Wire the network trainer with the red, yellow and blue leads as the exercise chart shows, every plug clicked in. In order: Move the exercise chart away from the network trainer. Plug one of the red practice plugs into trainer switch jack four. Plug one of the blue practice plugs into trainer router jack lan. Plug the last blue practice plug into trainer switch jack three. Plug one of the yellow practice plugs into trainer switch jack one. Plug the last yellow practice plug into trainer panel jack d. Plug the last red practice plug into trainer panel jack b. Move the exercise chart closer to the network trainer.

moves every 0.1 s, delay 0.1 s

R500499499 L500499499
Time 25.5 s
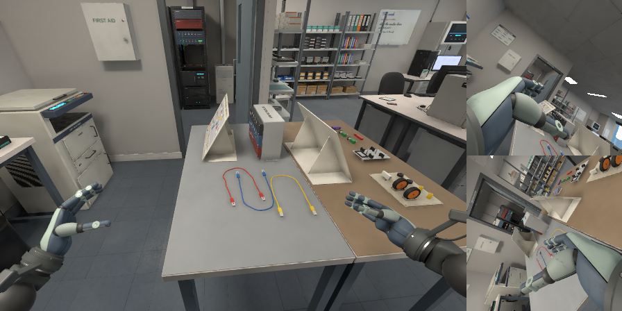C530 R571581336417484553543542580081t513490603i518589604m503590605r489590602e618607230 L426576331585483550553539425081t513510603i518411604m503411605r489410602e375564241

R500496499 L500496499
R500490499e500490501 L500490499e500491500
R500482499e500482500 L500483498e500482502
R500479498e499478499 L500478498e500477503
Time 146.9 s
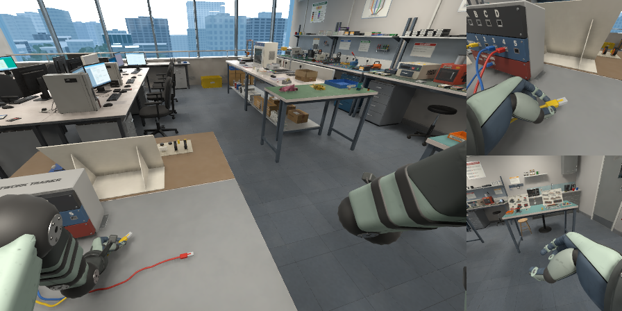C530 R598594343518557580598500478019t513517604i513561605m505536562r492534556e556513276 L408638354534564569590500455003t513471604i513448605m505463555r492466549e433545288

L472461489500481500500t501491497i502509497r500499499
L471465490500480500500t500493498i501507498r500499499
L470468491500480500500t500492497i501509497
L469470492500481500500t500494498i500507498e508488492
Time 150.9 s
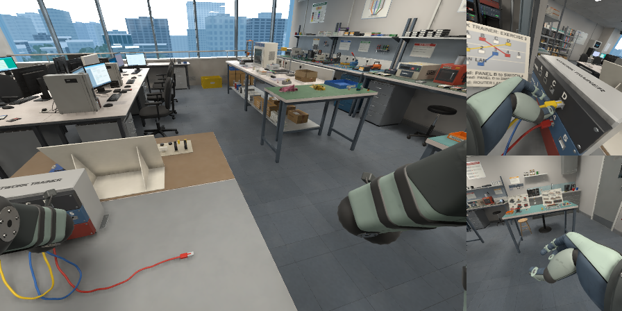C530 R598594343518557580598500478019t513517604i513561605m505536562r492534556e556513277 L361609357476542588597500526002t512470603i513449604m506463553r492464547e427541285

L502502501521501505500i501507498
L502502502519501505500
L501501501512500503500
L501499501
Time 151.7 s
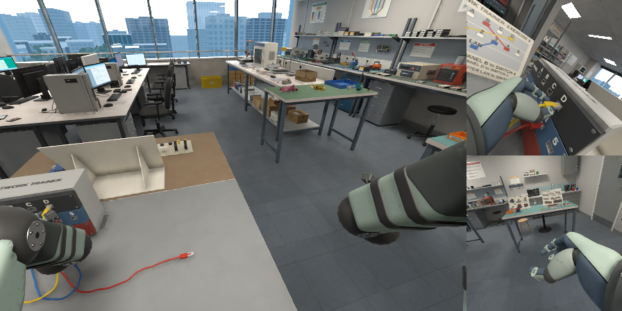C530 R598594343518557580598500478019t513517604i513561605m505536562r492534556e556513277 L362610357474511596596498526002t511470603i513448605m506463553r492464547e425552289

L501496500503501495500
hold
hold
L501497500502500495500
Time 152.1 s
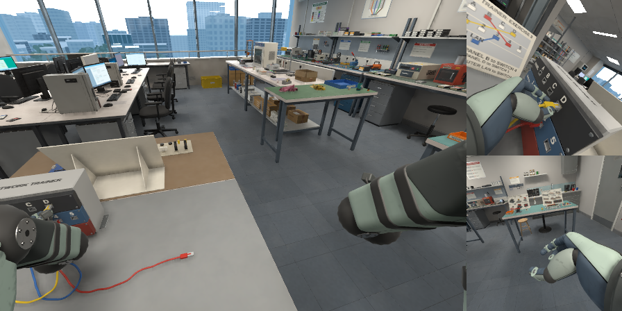C530 R598594343518557580598500478019t513517604i513561605m505536562r492534556e557513276 L362609357475510596596492526002t511470603i513448605m506463553r492464547e424550288

L500496500503500492500
L500496500503500493500
hold
Lt503494498i501507498
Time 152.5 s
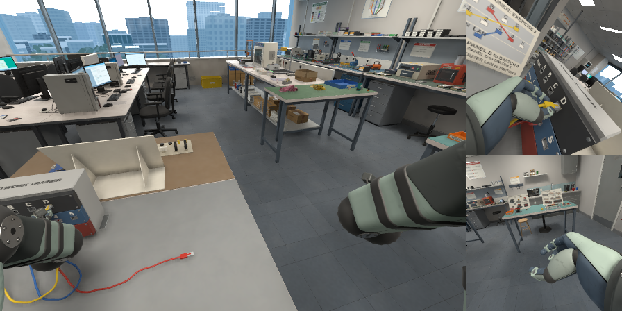C530 R598594343518557580598500478019t513517604i513561605m505536562r492534556e556513276 L362609357476510596595483526002t510470603i513448605m506463553r492464547e423547286

hold
L501497500t504491497i502510497
L501497501501500499500t505480492i504520492m500500501r500500501
L500497502501500497500t506470485i506530484
L500497504t506469484i504531483
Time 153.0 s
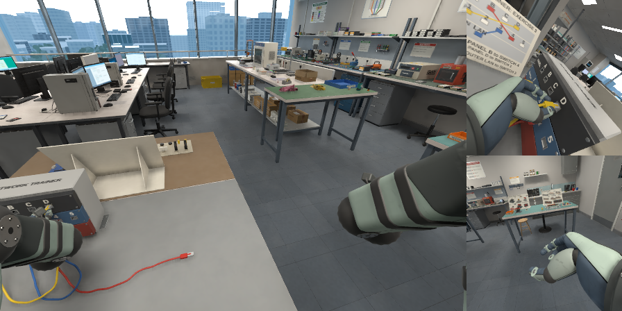C530 R598594343518557580598500478019t513517604i513561605m505536562r492534556e556513276 L362609357476510596595482526001t510469603i517449605m505463554r492464547e423546286

L499497506501501499500m500500499
L500498509t509470483i505530482r500500499
L500498511t509469483
L500499513
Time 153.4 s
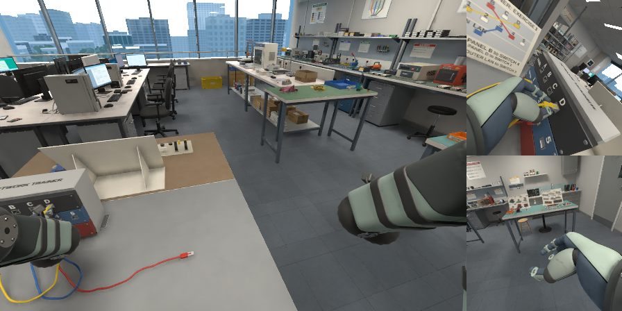C530 R598594343518557580598500478019t513517604i513561605m505536562r492534556e556513278 L361608359476510597595480526000t508469603i514450604m506463553r492464547e422546287

L499500513
hold
hold
hold
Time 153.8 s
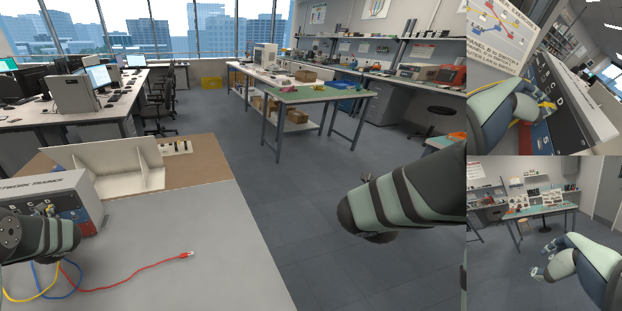C530 R598594344518557580598500478019t513517604i513561605m505536562r492534556e556513278 L361608360476510597595480526000t507469603i514450604m506463553r492464546e422547287

L501499508
L501499508
L501499505
L502499501
L502499499
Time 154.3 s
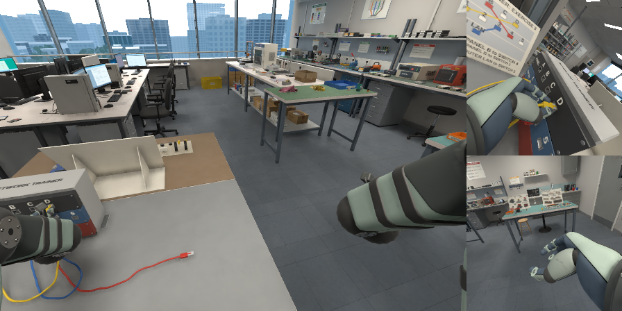C530 R598594344518557580598500478019t513517604i513561605m505536562r492534556e556513278 L361608360476510597595480526000t507469603i514450604m506463553r492464546e422547287

L502499498
L502499498
hold
hold
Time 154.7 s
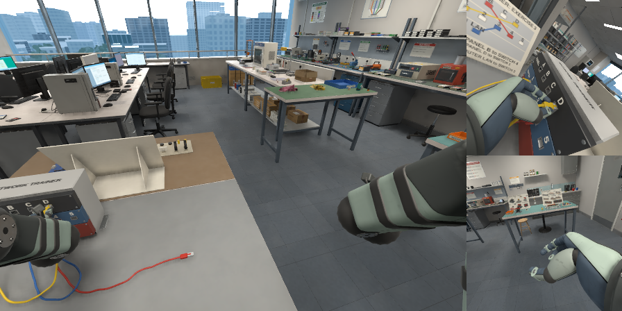C530 R598594343518557580598500478019t513517604i513561605m505536562r492534556e557513276 L361608358476510597595480525000t507469603i514450604m506463553r492464546e422546285

hold
L503499497
hold
hold
hold
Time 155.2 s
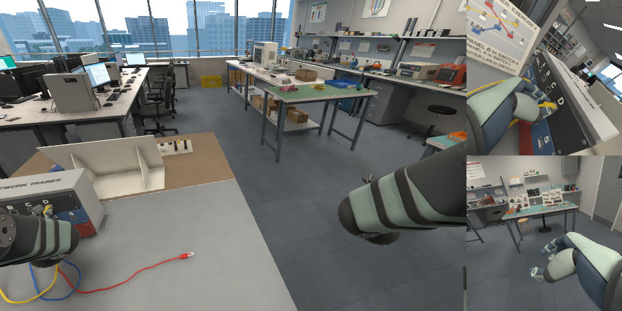C530 R599594343518557580598500478019t513517604i513561605m505536562r492534556e557513276 L361608358477510597595480525000t507469603i514450604m506463553r492464546e422546285

L501498498
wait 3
Li506530483
L502499497t508475489i504524488m500500501r500501502
L503499496t506493498i501508497m500501504r500502505
Lt505510501i499492500m500501508r500501506
Lt505514501i498489500r500500506
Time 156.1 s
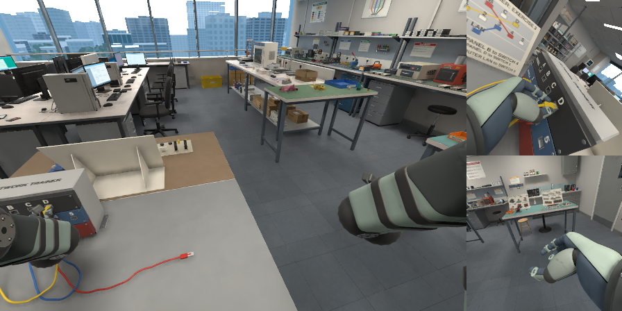C530 R599594343518557580598500478019t513517604i513561605m505536562r492534556e557513276 L361608358477510597595480525001t508470603i514450605m506463554r492465548e422546285

Lt505514501i499489501r500500506
Lt501508501i499494501m500500502r500501506
Lt500502500m500500502r500501505
Li500501500
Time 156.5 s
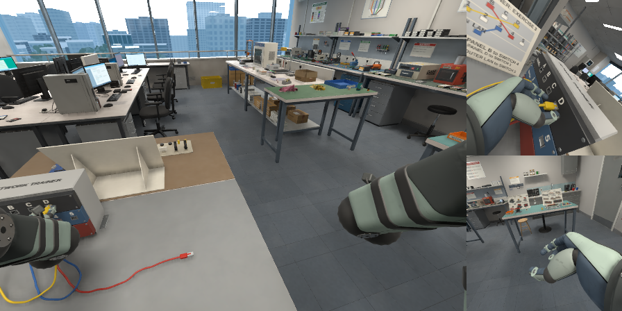C530 R598594343518557580598500478019t513517604i513561605m505536562r492534556e556513277 L362608357477510597595480525020t513483605i513438605m506464561r492466555e421545285

hold
L500499498
L500498497
L500498497r500500499
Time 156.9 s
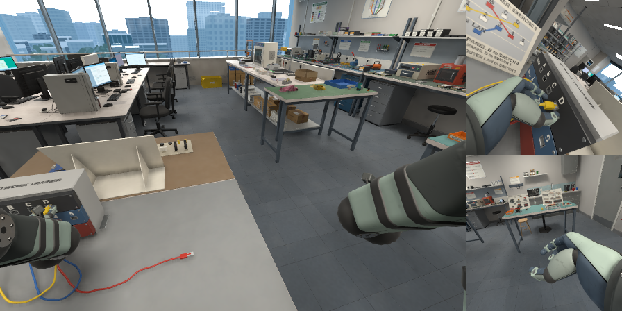C530 R598594343518557580598500478019t513517604i513561605m505536562r492534556e556513276 L362608357477510597595480525019t513483604i513439605m506464562r492467558e422545285

L502495492
L504491484
L510486473500501500500r500500499
L517484465500502501500
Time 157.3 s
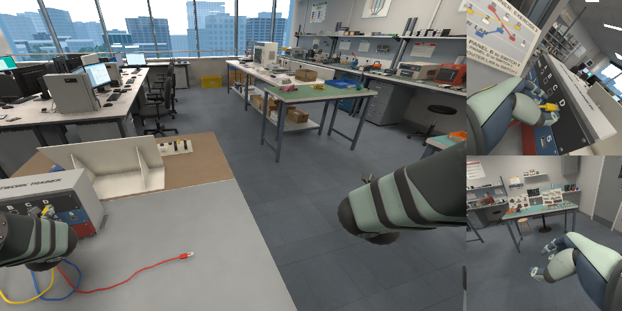C530 R598594343518557580598500478019t513517604i513561605m505536562r492534556e556513276 L363606354477510597595480525019t513483604i513439605m506464562r492467557e422542283

L523489472498508503500
L526500486496514505500
L527508495495517506500e514496503
L528511499494518506500e520500507
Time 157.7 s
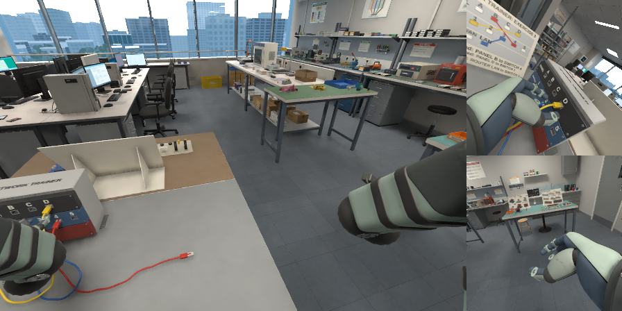C530 R598594343518557580598500478019t513517604i513561605m505536562r492534556e556513277 L371603344487512598598484515019t513483604i513439605m506464562r492467556e423534279

L530512500494518506500e525503510
L530511500495518505500e532509514
L531511499495518505500e541518520
L531511499495518506500e545527522
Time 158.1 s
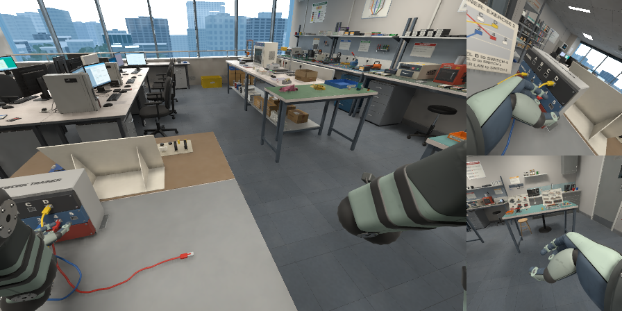C530 R598594343518557580598500478019t513517604i513561605m505536562r492534556e556513276 L384608344511520597599493491019t513483604i513439605m506464562r492467556e434535282

L531511501495518506500e541535521
L530511501494518505500e536543520
L531511501494519505500e530553519
L531511501495519505500e522561516
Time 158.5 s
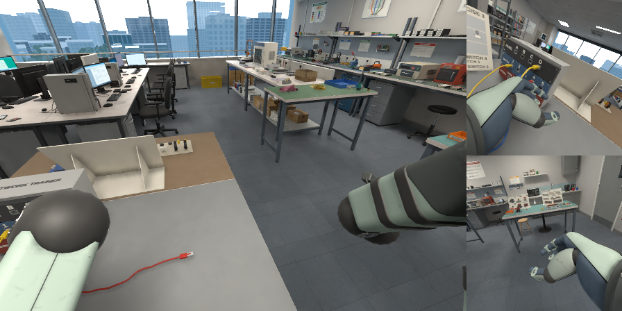C530 R598594343518557580598500478019t513517604i513561605m505536562r492534556e556513276 L397613344532530590594500466019t513483604i513439605m506464562r492467556e451548291

L528510501496517505500e509554511
L522509500496513504500e482514505
L519509499496512503500e454472497
L523507500497514503500e448460492
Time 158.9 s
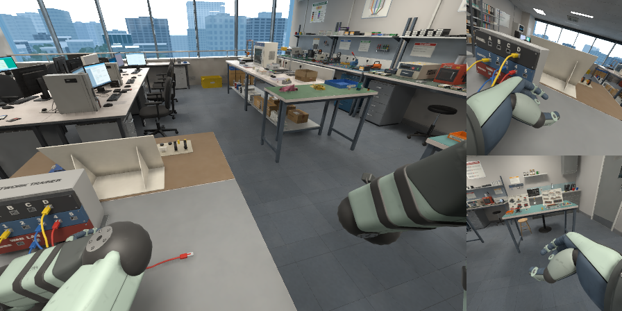C530 R598595343518557580598500478019t513517604i513561605m505536562r492534556e556513276 L409618343549539578584504446019t513483604i513439605m506464562r492467556e455565295

L529507501496518504500e464473492
L532509502495519505500e479486494
L533510502495519505500e485489495
L532511502494519505500e489490495
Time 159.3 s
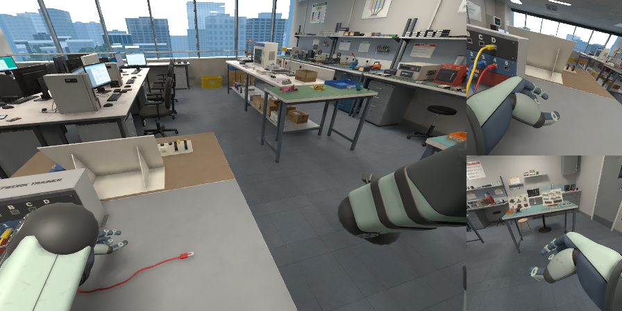C530 R599594343518557580598500478019t513517604i513561605m505536562r492534556e557513277 L419622344560546565572505430019t513483604i513439605m506464562r492467556e440554293

L531511501494518505500e493491496
L531511501494518506500e495492496
L531511501495518506500e495492496
L529512501495518505500e497497498
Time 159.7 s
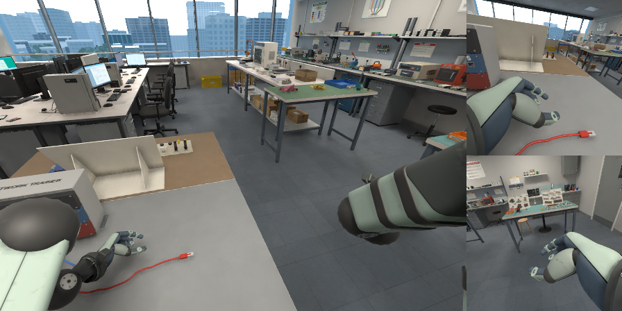C530 R598595343518557580598500478019t513517604i513561605m505536562r492534556e556513276 L434628344572557541548503412019t513483604i513439605m506464562r492467556e437550291

L526513501495516505500e503504502
L522519502496511504500e506510505
L519525502498505502500e507518508
L514525501
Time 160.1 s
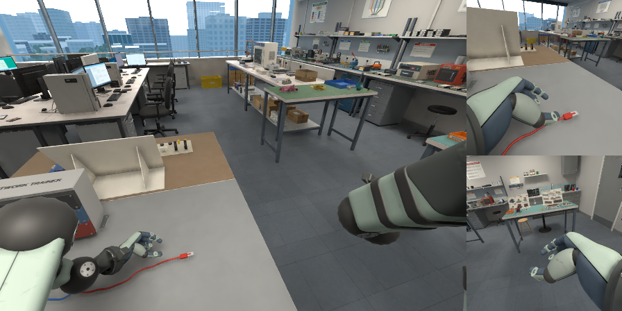C530 R598594343518557580598500478019t513517604i513561605m505536562r492534556e556513276 L445634344574564521527500404019t513483604i513439605m506464562r492467556e437550291

L509521500
L504513500
hold
L500500499
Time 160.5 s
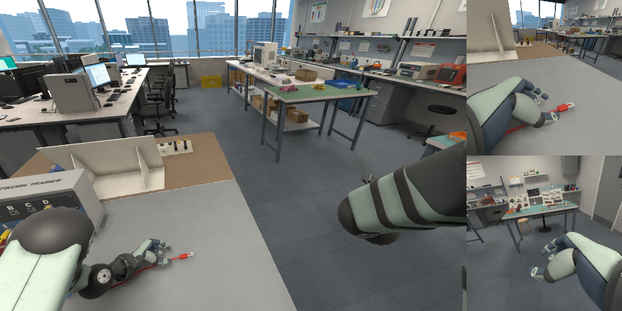C530 R598595343518557580598500478019t513517604i513561605m505536562r492534556e556513276 L450643345574564520526500404019t513483604i513439605m506464562r492467556e438557293

hold
hold
L505502501
L512505505500501500500i500501500
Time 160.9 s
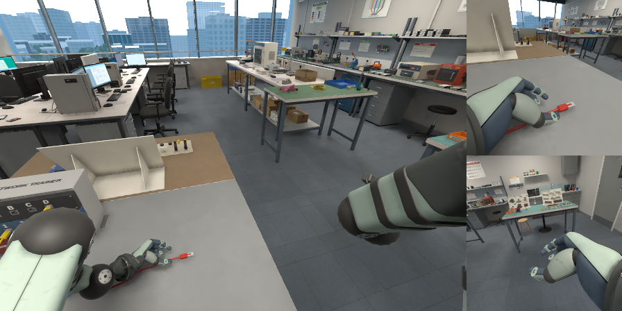C530 R598595343518557580598500478019t513517604i513561605m505536562r492534556e556513276 L450644345574564520527500404019t513483604i513439605m506464562r492467556e438557294

L517509507t500499500
L519512508t500492499i501508499m500500499r500500499
L514513506t500498500i500502500m499500500
L506513502t500496499i500505499
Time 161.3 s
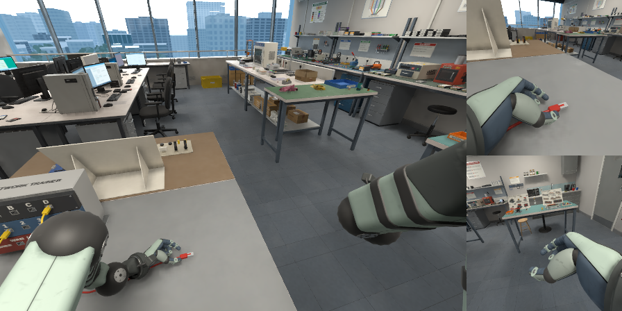C530 R598595343518557580598500478019t513517604i513561605m505536562r492534556e556513276 L457648348574564519525500403014t513479604i513443605m506464562r492467556e442560294

L500510499t500502500i500498500
L499506499i500498500
L499503499t500502501
hold
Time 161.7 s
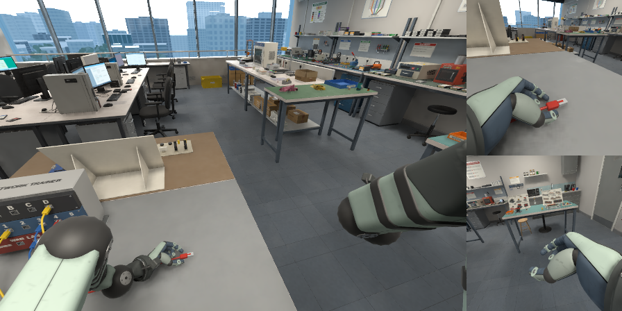C530 R598595343518557580598500478019t513517604i513561605m505536562r492534556e556513276 L458652349574564520526500403014t513480604i513442605m505464562r492467555e442563295

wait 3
L500500498
L500501498t499500500
L500502499
L500499499
Li499500500
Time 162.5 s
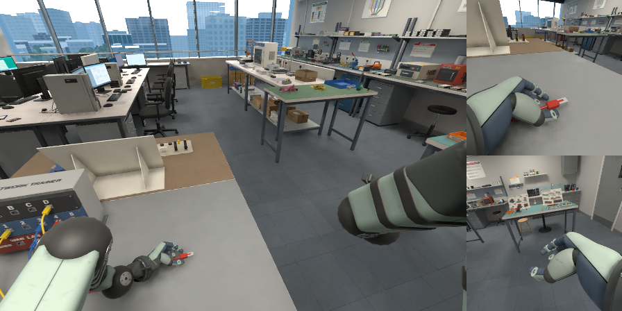C530 R598595343518557580598500478019t513517604i513561605m505536562r492534556e556513277 L457652349574564520526500403015t513480605i513441605m505464562r492467555e441564296

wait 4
Lt500498500i500501500
Lt500496500i500504500
L500499500t500495499
Lt500491498i501508498m501500497r500500498
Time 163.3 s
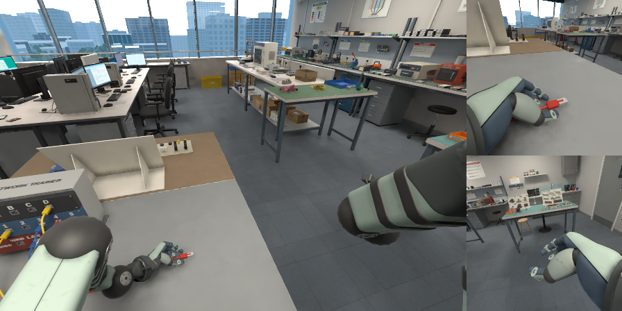C530 R598595343518557580598500478019t513517604i513561605m505536562r492534556e556513276 L457652349574564520526500403013t513479605i513442605m505464562r492467555e442564295

Lt500491498i501508498
Lt501492498i501508498r500500497
Lt500496499i500503499m500500497
Lt501494498i501506498r500500498
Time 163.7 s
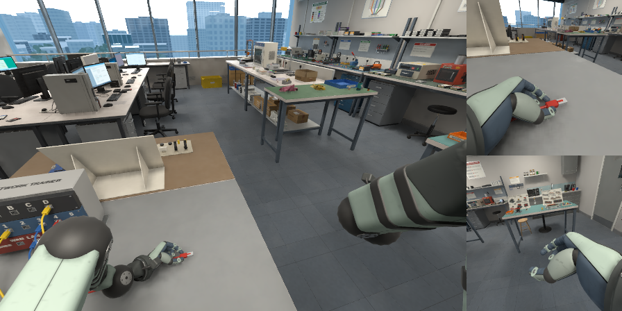C530 R598595343518557580598500478019t513517604i513561605m505536562r492534556e556513276 L458652349574564520526500403003t513472603i513448604m506464559r492467553e442564295

Lt501493498i501507498m500500497r500500498
Lt501492498i501508498m500500497r500500498
L500497499r500500498
L500491499t500491497i501509497m500500498r500500498
L497485498500499501500t501490497i502510497m500499498r500499498
